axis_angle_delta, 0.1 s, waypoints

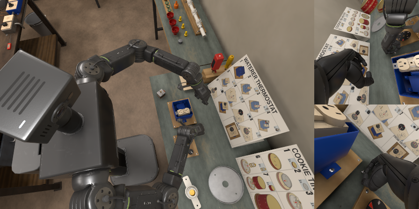R 511 22 -3, -2 10 -100, 99 17 0, 0, tips 15 32 90, 16 43 91, 6 38 55, -8 36 49, -17 34 45. L 552 138 151, 11 6 -99, -50 87 0, 10, tips 15 -24 90, 15 -55 92, 5 -36 62, -8 -34 55, -18 -33 50. Base. Camera 289 -184 953, 3 40 -92, 98 -20 -6

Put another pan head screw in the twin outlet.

right position: 0.0 0.0 1.0; rotation: 0.27 -0.41 0.87 0.6; thumb: 0.0 0.3 -0.1; index: 0.0 -0.2 -0.2; middle: 0.0 0.0 0.0; ring: 0.0 0.0 0.0; little: 0.0 0.0 0.0
left position: 0.0 0.0 0.0; gripper: 0.9; thumb: 0.0 0.0 0.0; index: 0.0 0.0 0.0; middle: 0.0 0.0 0.0; ring: 0.0 0.0 -0.1; little: 0.0 0.0 0.0
base: 0.0 0.0 0.0
